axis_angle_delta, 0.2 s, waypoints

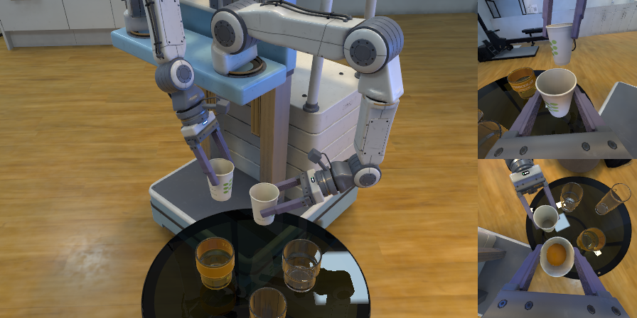R 468 303 687, -11 42 -90, 97 25 0, 60. L 408 384 600, 66 -65 -38, -70 -71 0, 59. Camera 1001 881 1318, -57 -56 -60, -69 72 -2

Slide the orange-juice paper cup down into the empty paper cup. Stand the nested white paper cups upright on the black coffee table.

right position: -2.6 3.6 4.1; rotation: -0.06 -0.02 1.00 3.8; gripper: 5.9
left position: 0.2 -0.1 0.0; rotation: -0.03 -0.83 0.56 0.1; gripper: 5.9
